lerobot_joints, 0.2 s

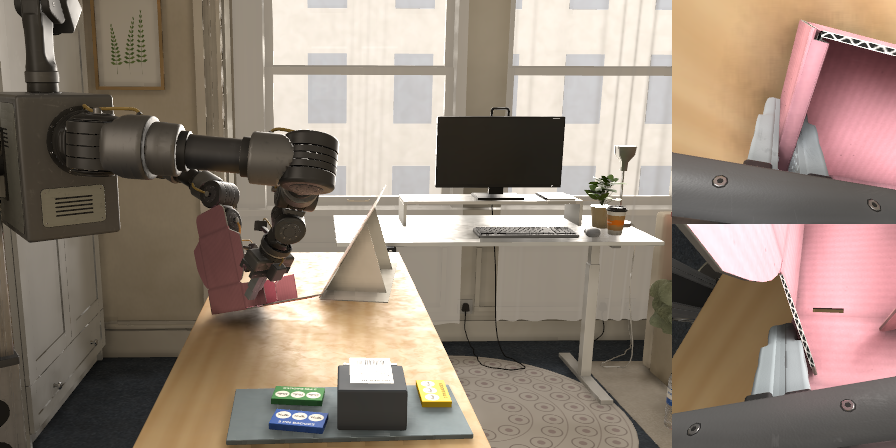R joints 86 44 -111 112 -47 11 -123, 424 -174 122, -18 49 -85, 98 19 -9, 0. L joints 76 18 -106 86 -50 -3 -27, 509 54 28, -2 -34 -94, -5 -94 34, 9. Torso joints 841. Base. Camera -329 -1518 603, 58 79 -20, 80 -59 0
{"right_j1.pos": 86.5, "right_j2.pos": 44.2, "right_j3.pos": -110.6, "right_j4.pos": 112.3, "right_j5.pos": -46.8, "right_j6.pos": 10.9, "right_j7.pos": -123.1, "right_grip.pos": 0, "left_j1.pos": 75.8, "left_j2.pos": 17.8, "left_j3.pos": -106.5, "left_j4.pos": 86.4, "left_j5.pos": -50.4, "left_j6.pos": -3.2, "left_j7.pos": -27.4, "left_grip.pos": 8, "t1.pos": 840.6, "forward.pos": 0.0, "left.pos": 0.0, "turn_left.pos": 0.0}

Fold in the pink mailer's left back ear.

{"right_j1.pos": 87.3, "right_j2.pos": 37.3, "right_j3.pos": -111.7, "right_j4.pos": 101.8, "right_j5.pos": -49.8, "right_j6.pos": 21.2, "right_j7.pos": -131.1, "right_grip.pos": 0, "left_j1.pos": 75.7, "left_j2.pos": 18.0, "left_j3.pos": -106.5, "left_j4.pos": 86.4, "left_j5.pos": -50.1, "left_j6.pos": -3.0, "left_j7.pos": -28.0, "left_grip.pos": 0, "t1.pos": 840.7, "forward.pos": -0.1, "left.pos": 0.0, "turn_left.pos": 0.0}
